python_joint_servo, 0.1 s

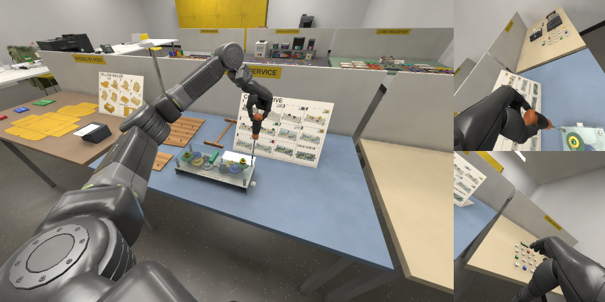R joints -31 64 47 131 58 -53 22, 406 -412 222, 42 2 -91, 91 4 42, 96, tips 15 -12 123, 21 106 124, 4 106 125, -13 107 122, -28 104 102. L joints 87 48 -57 73 92 -82 -23, 578 291 290, 0 0 -100, -69 72 0, 12, tips 15 -26 124, 15 -61 126, 7 -45 62, -11 -43 56, -22 -42 51. Torso joints 287. Base. Head 37 38. Camera 82 51 588, 60 47 -64, 60 -80 -3
right.servo_j([-0.542, 1.108, 0.814, 2.292, 1.015, -0.925, 0.392])
right.gripper.move(0.096)
right.move_thumb(0.015, -0.012, 0.123)
right.move_index(0.021, 0.106, 0.124)
right.move_middle(0.004, 0.106, 0.125)
right.move_ring(-0.013, 0.107, 0.122)
right.move_little(-0.028, 0.104, 0.102)
left.servo_j([1.519, 0.841, -0.994, 1.280, 1.604, -1.435, -0.393])
left.gripper.move(0.012)
left.move_thumb(0.015, -0.026, 0.124)
left.move_index(0.015, -0.061, 0.126)
left.move_middle(0.007, -0.045, 0.062)
left.move_ring(-0.011, -0.043, 0.056)
left.move_little(-0.022, -0.042, 0.051)
torso.move(0.287)
base.move(0.000, 0.000, 0.000)
head.move(0.645, 0.662)

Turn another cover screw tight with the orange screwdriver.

left.servo_j([1.518, 0.873, -1.011, 1.369, 1.510, -1.394, -0.171])
left.gripper.move(0.000)
left.move_thumb(0.016, -0.036, 0.122)
left.move_index(0.017, -0.051, 0.123)
left.move_ring(-0.011, -0.043, 0.055)
